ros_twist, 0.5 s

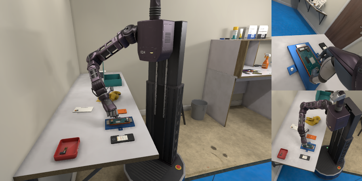R 333 -88 806, -14 -1 -99, 22 98 -4, 18, tips 14 18 91, 14 61 92, 6 37 62, -9 33 56, -18 33 50. Base. Camera 858 509 1257, -73 -59 -34, -63 78 -1

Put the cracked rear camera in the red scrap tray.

twist: {linear: {x: 0.023, y: -0.031, z: 0.005}, angular: {x: 0.07, y: 0.00, z: -0.72}}
gripper: {position: 0.018}
thumb: {thumb_x: 0.000, thumb_y: 0.000, thumb_z: 0.000}
index: {index_x: 0.000, index_y: 0.000, index_z: 0.000}
middle: {middle_x: 0.000, middle_y: 0.000, middle_z: 0.000}
ring: {ring_x: 0.000, ring_y: 0.000, ring_z: 0.000}
little: {little_x: 0.000, little_y: 0.000, little_z: 0.000}
cmd_vel: {linear: {x: 0.000, y: 0.000}, angular: {z: 0.000}}
